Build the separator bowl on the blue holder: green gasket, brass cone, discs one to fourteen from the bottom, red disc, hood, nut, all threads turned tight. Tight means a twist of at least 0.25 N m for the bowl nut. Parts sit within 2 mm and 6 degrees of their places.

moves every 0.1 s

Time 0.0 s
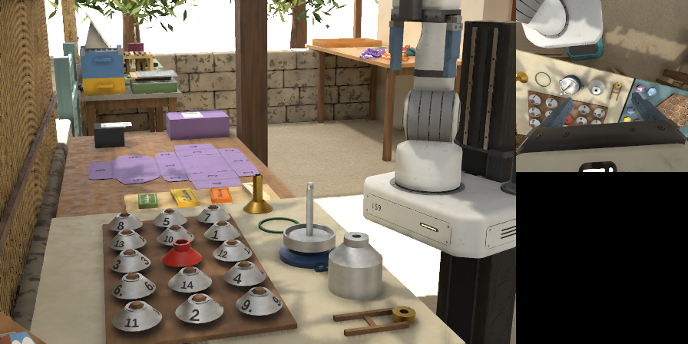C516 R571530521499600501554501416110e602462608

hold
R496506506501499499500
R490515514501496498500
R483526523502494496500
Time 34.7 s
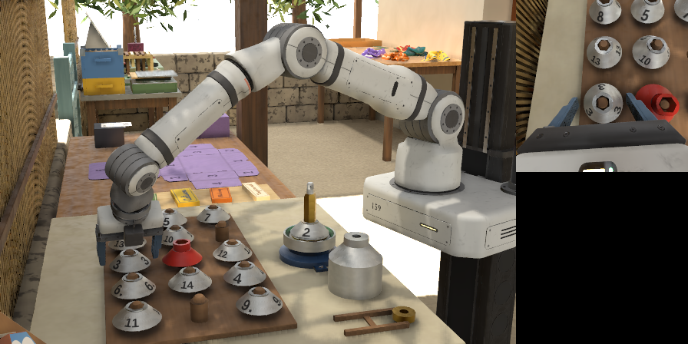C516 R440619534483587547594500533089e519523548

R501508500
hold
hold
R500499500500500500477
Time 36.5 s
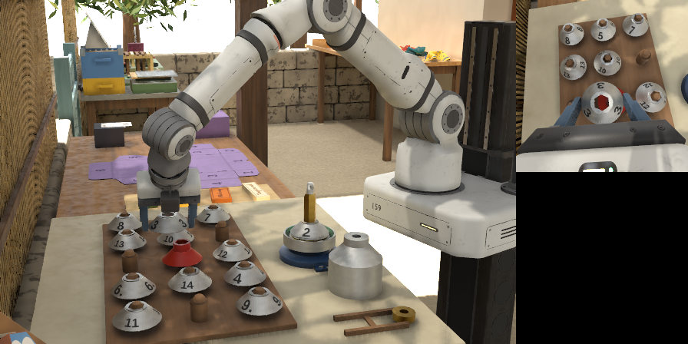C516 R461603539490587549598501519076e531502552

R556481514500512499500
R556481514500512500500
R556482513500512500500
R556482513500512499500
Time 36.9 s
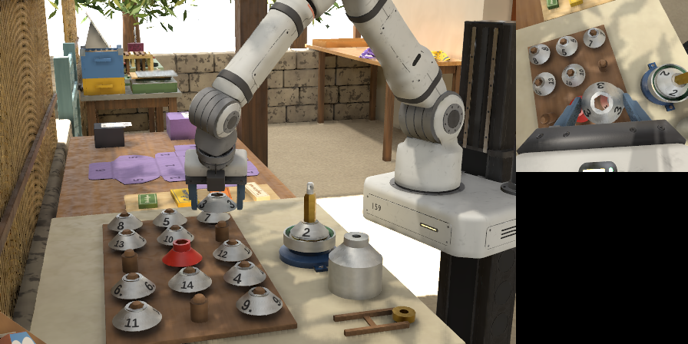C516 R485595545498587550600502502076e544487557

R556481513500512499500
R555482513500512499500
R556482514500512499500
R556484514500512500500
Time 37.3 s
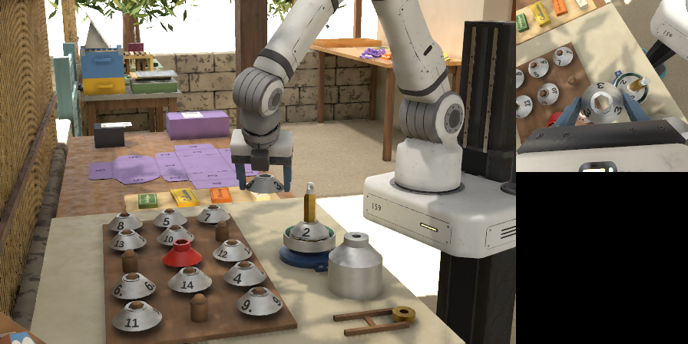C516 R508587550506587549599501485076e557476564

R555488513501511500500
R550496512501510499500
R541503509500509499500
R524509505
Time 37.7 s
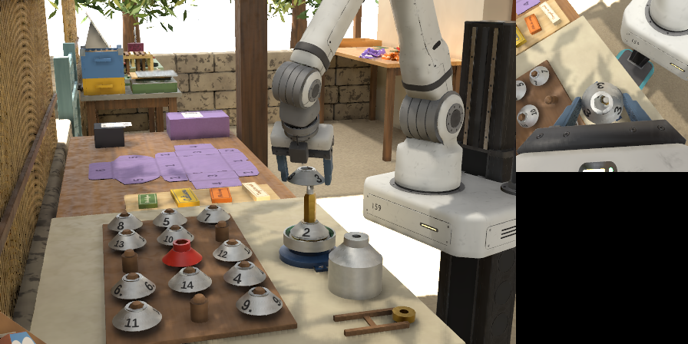C516 R527586554512587548596502472076e569469570

R509511502500502499500
R500508500
R499503500
hold
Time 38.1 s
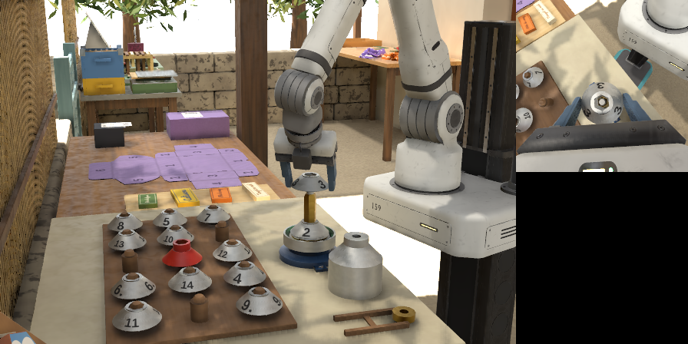C516 R528589555514587548596501472076e568470569

hold
R500511500
R500521501
R500523501
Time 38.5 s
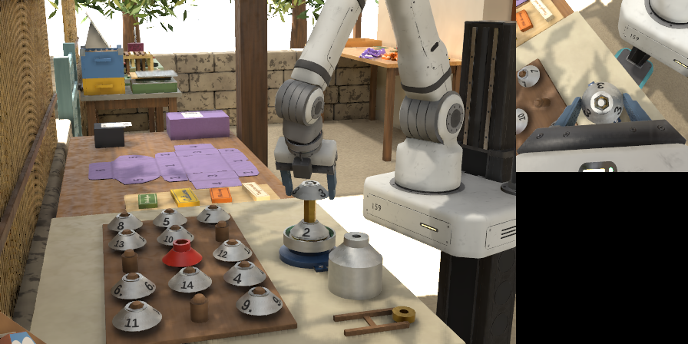C516 R528595555514587548596501472076e565472567

R500520500
R500519500
R500520500
R500524500
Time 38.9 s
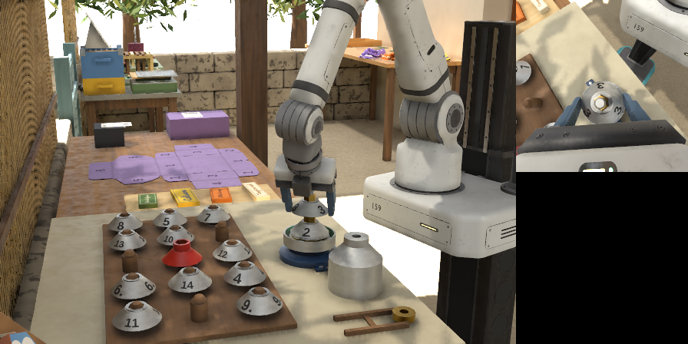C516 R528604555514587548596501472076e560475562

R500526500
R500522500
R500514500500500501513
R500506501
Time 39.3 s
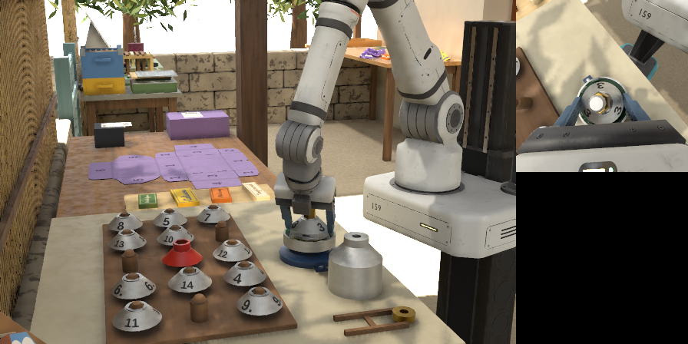C516 R528612555513587548596501472077e555480557

hold
hold
hold
hold
R500488499
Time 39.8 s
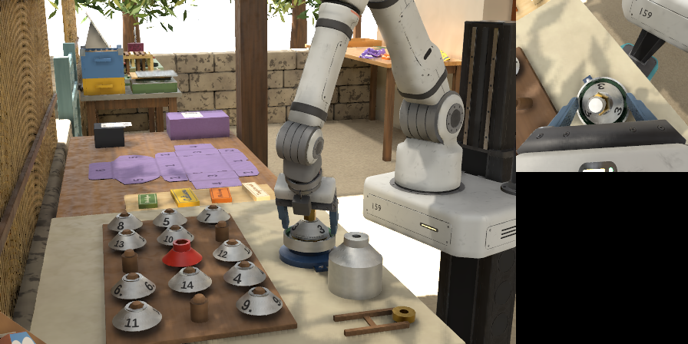C516 R528612555513587548596501472089e555480557

R497478497
R487480485500502500500
R475489472500503499500
R468499464500503499500
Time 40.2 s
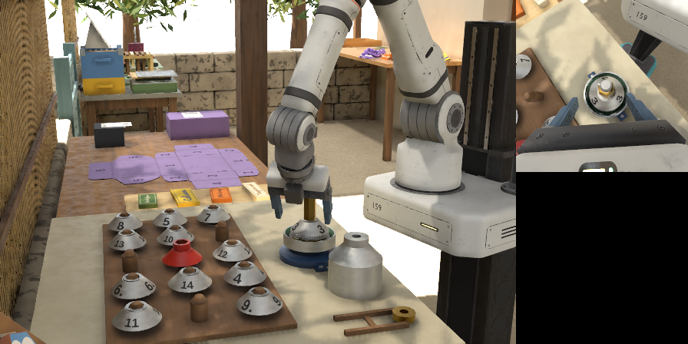C516 R523605549514587547595501469089e556479558

R467505463500503500500
R468507463500503500500
R467508463500503500500
R467508463500503500500
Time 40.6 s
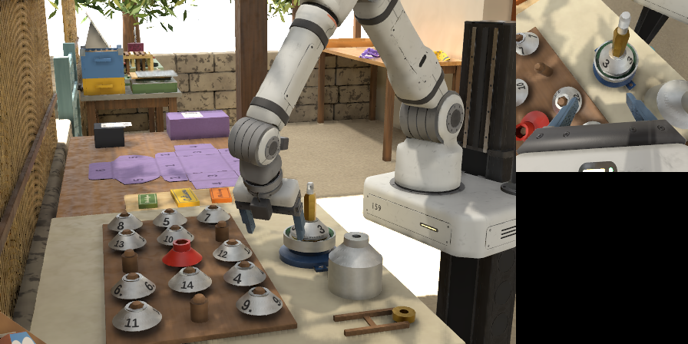C516 R508607533517587547594501465089e547490549

R469507464499502500500
R473507469499502500500
R479508477500502500500
R488509487
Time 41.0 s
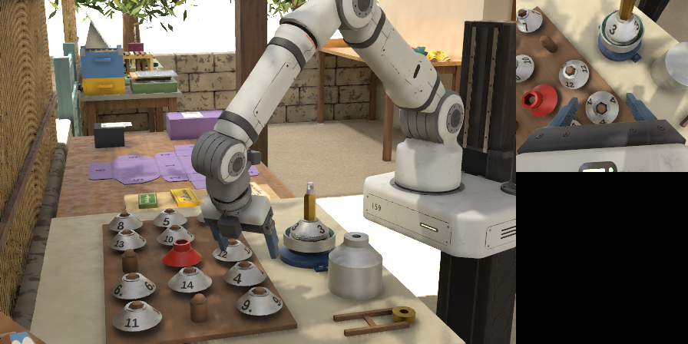C516 R497610520519587546592500462089e539501542

R496509495
R500505499
R501502501
hold
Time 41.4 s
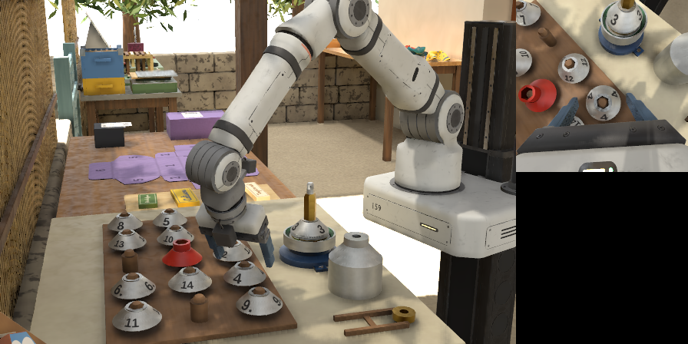C516 R496613519519587546592500462089e538504541

hold
R500510500
R500520500
R500521500
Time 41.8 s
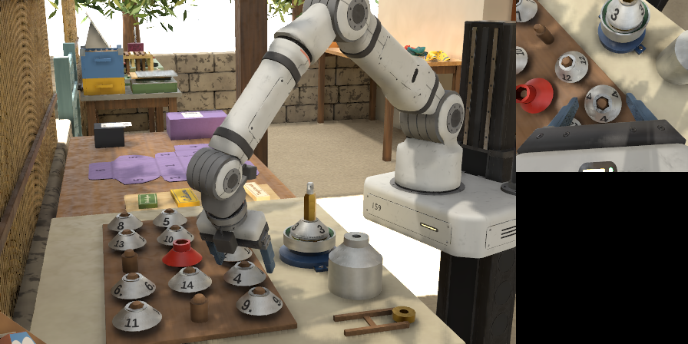C516 R496617519519587546592500462089e537506539

R501514500
R501508500
hold
hold
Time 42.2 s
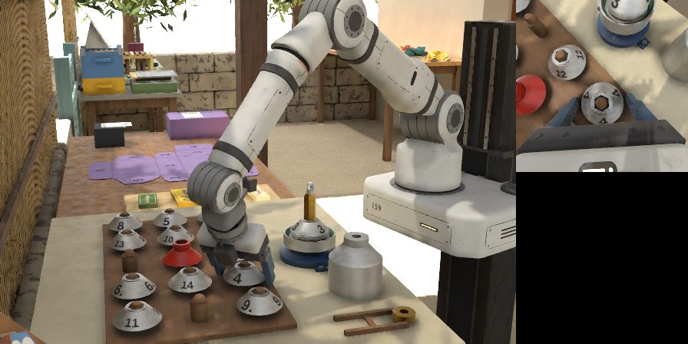C516 R496621519519587546592500462089e536508538

R500499500500500500477
hold
hold
hold
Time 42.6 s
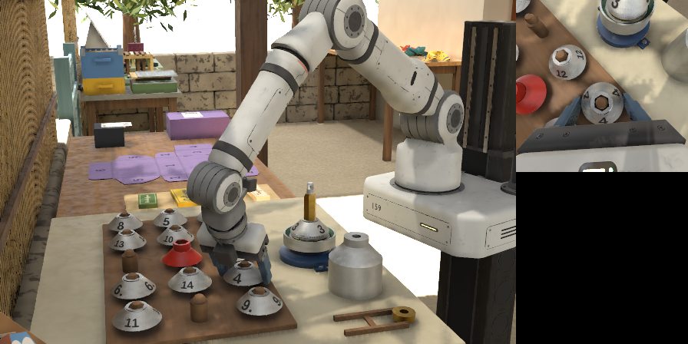C516 R496621519519587546592500462076e536508538

hold
hold
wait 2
R502485502
R504470505
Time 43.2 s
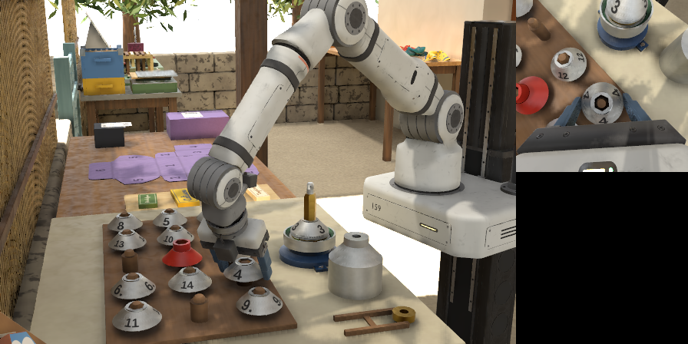C516 R496617519519587546592500462076e537507539

R513460514499499500500
R522459524500498500500
R527460531500497500500
R530462534501497499500
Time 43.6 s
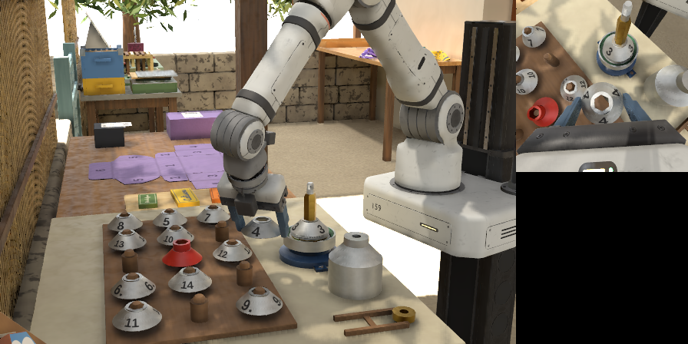C516 R506601530517587546594500465076e546491548

R531464535501497499500
R531465536501497500500
R532470537501497500500
R533477538500497499500
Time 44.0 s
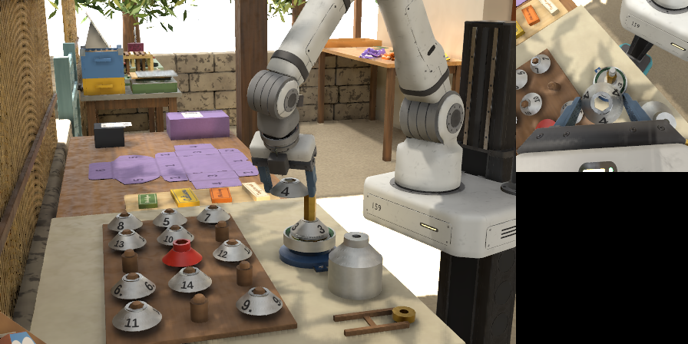C516 R519587545515587547595500469076e560476562

R531489535500497499500
R526500530501498500500
R515508518501499500500
R505512506
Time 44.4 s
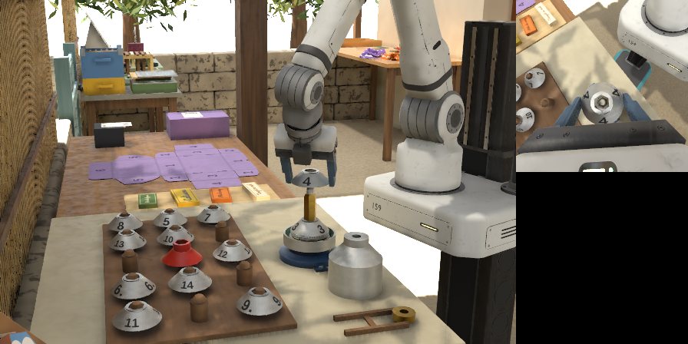C516 R528588555514587548596500472076e569470570

R500509500
hold
hold
hold
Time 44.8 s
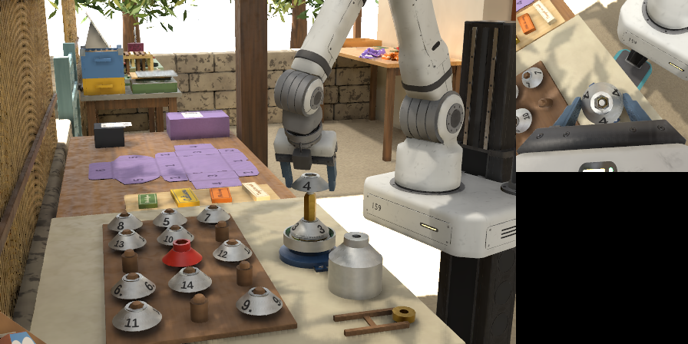C516 R528589555514587548596500472076e567470569

R500510500
R500519501500499500500
R500522501
R500520500
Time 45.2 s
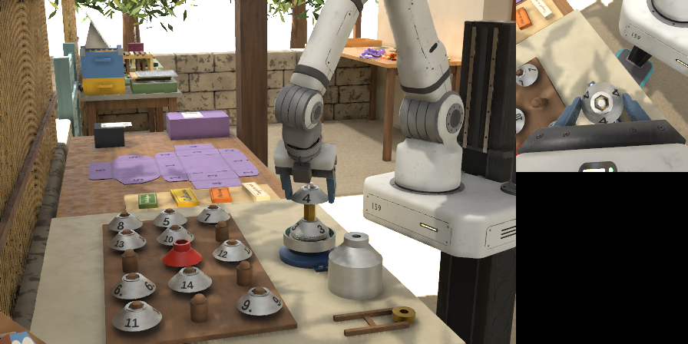C516 R528597555514586548596500472076e564472566

R500518500
R500518500
R500522500
R500526500
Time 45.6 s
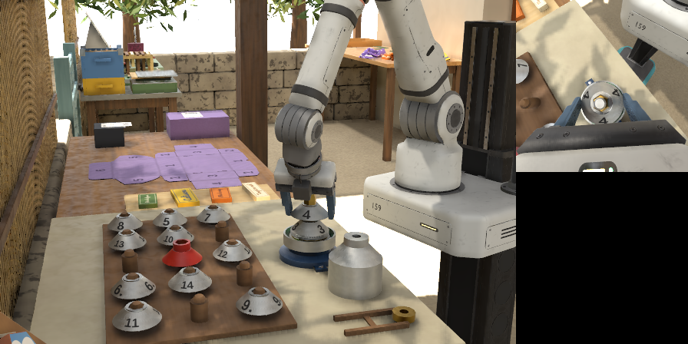C516 R528606555514587548596500472076e559476561

R500521500
R500513500500500500513
R501505500
R500502500
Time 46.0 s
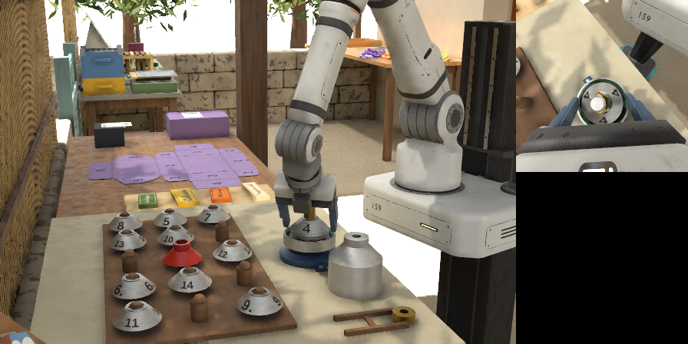C516 R528611555514586548596500472089e555480558

hold
hold
hold
R499486501
R497470502
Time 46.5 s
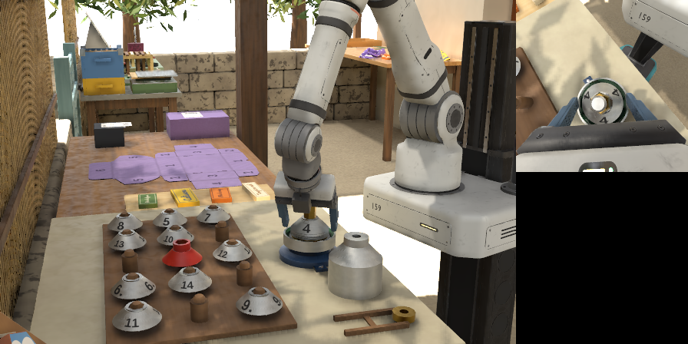C516 R528609555514586548596500473089e556479559

R492457504
R487452506500499500500
R481451509500498500500
R476457512
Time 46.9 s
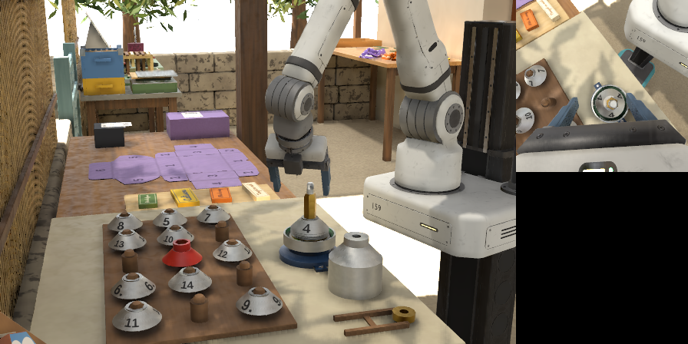C516 R523590558513587548597500474089e565471569

R466477517500498500500
R456498521501497500500
R451513523501496500500
R452519524500496500500
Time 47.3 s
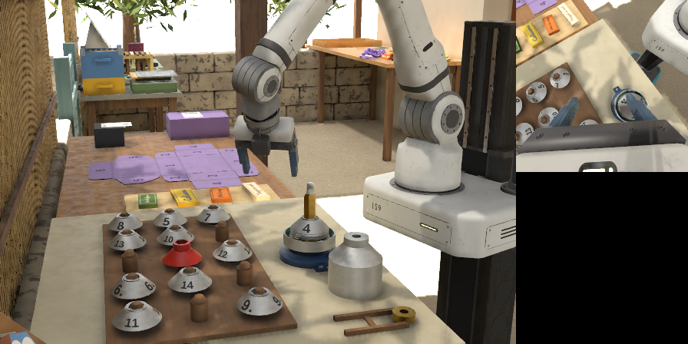C516 R506586566512587549597500477089e559472573

R453521524500496501500
R452522523500496501500
R452522522500496501500
R452522523500497501500
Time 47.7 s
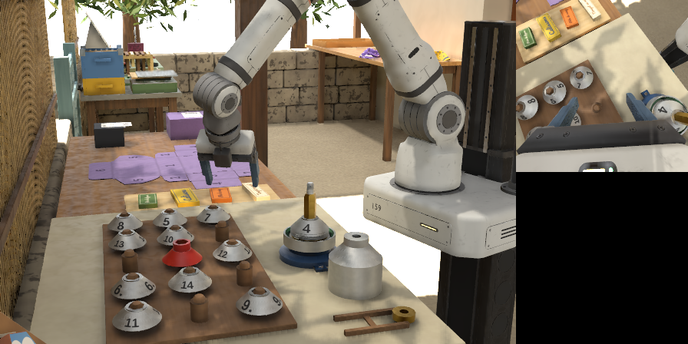C516 R486594576509587549598500482089e544480573

R452522523500497501500
R452522523501496500500
R453522523501496500500
R454522522500496501500
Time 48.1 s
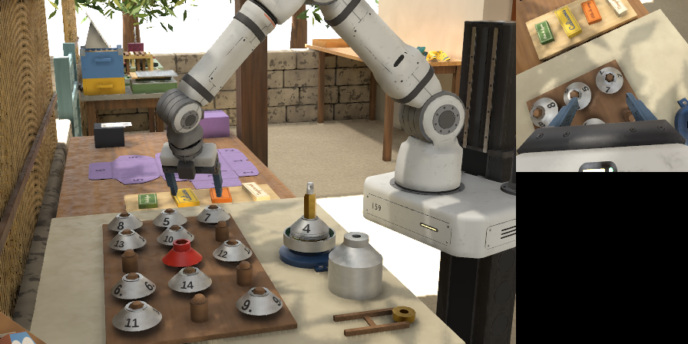C516 R466603586507586550599499487089e530491576

R459520520500497501500
R466518516500497501500
R479517509
R492514504
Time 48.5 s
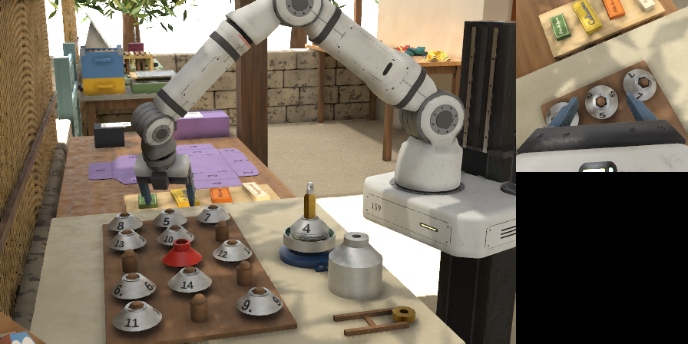C516 R452611593505587550600499490089e520501579

R498508500
R500503500
hold
hold
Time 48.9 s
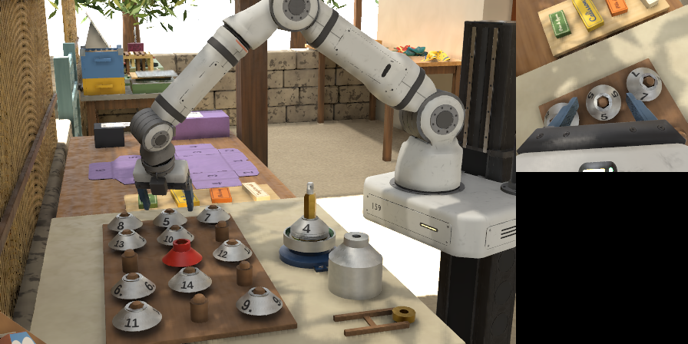C516 R452613593505587550600500491089e519503579

R501510500500501500500
R501519501500502500500
R500521501
R500515500
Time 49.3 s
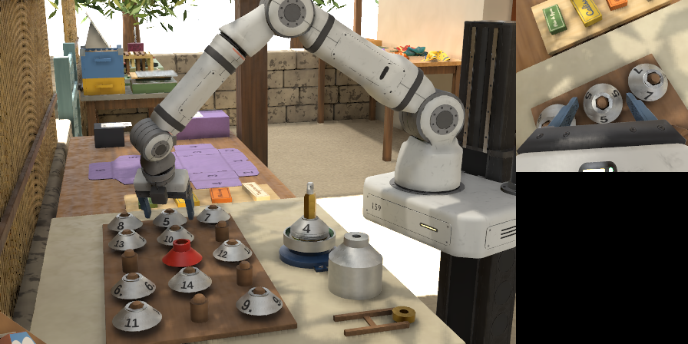C516 R452619593506587550599500489089e517506578

R501508500
hold
hold
R500499500500500500477
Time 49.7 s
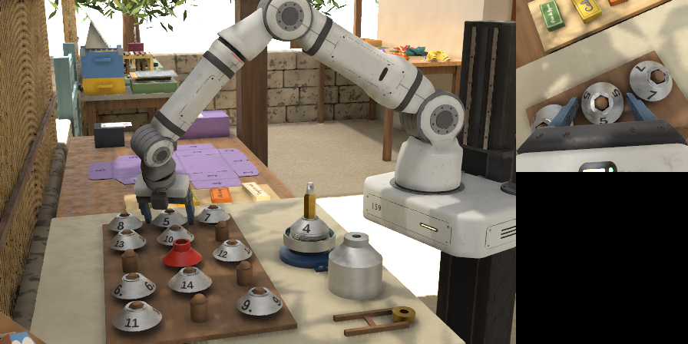C516 R452621593505587550599500489089e516507578

hold
hold
hold
hold
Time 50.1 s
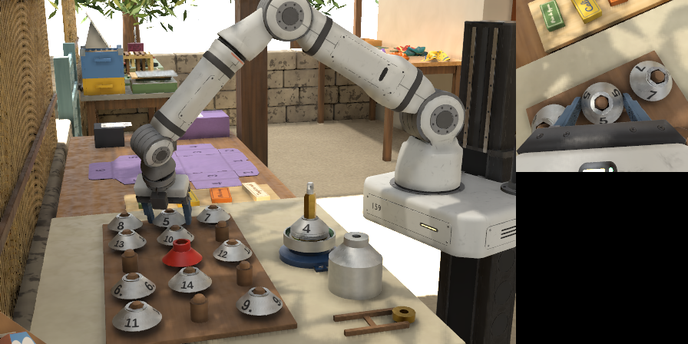C516 R452621593505587550599500489076e516507578

hold
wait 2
R502486499
R506472497
R520466491500502500500
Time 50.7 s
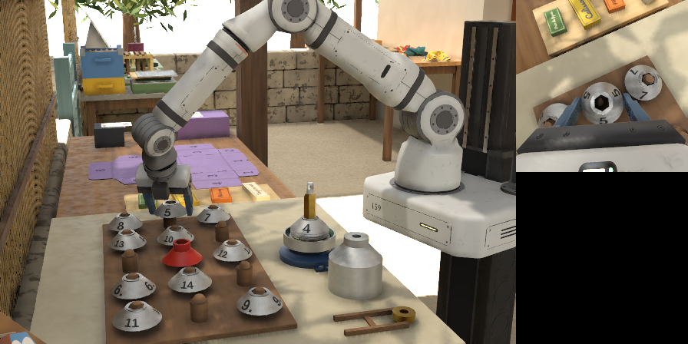C516 R454614592505587550599500489076e519503578

R533468484500503500500
R542472479500503500500
R546476477500503499500
R547479477500503499500
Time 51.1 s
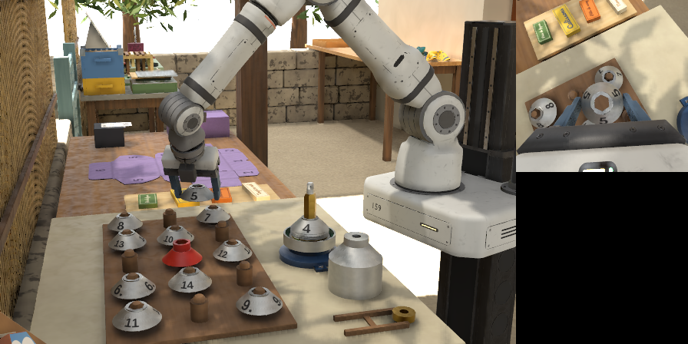C516 R472603583507587550599500485076e531490575

R547479477500503499500
R548478477500504500500
R548478477500504500500
R548479477500504499500
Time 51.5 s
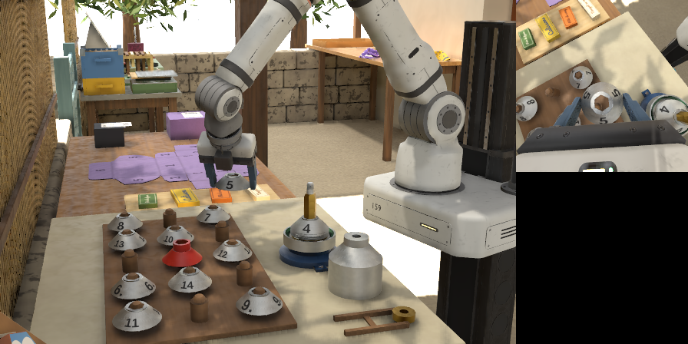C516 R492593573509587549598501480076e546479573

R547479477500503499500
R547479477500503499500
R548480476500504499500
R548485476500504499500
